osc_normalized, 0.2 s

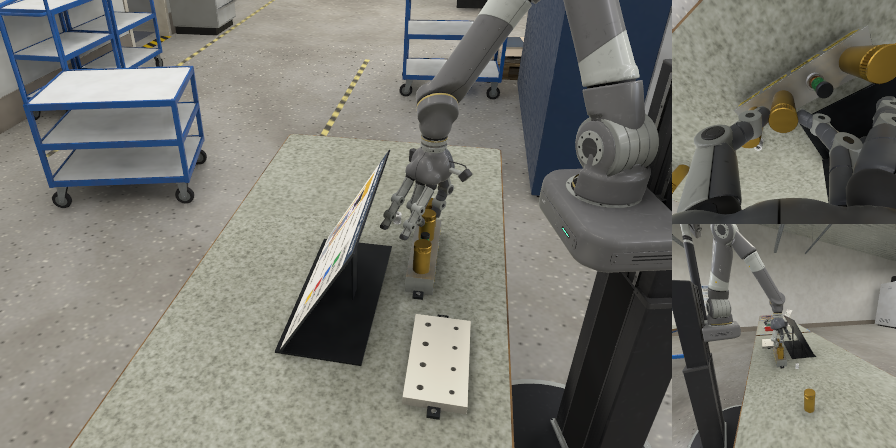R 389 -158 118, 0 0 -100, 77 64 0, 34, tips 0 -30 176, 30 120 161, 0 27 178, -30 120 161. Base. Camera 652 1032 854, -3 -84 -54, -100 4 -2

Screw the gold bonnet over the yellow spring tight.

[0.004, -0.006, -0.002, 0.000, 0.001, -0.572, 0.76, 0.000, 0.009, -0.001, 0.000, -0.037, 0.027, 0.000, 0.000, 0.000, 0.000, -0.039, 0.027, 0.000, 0.000, 0.000]
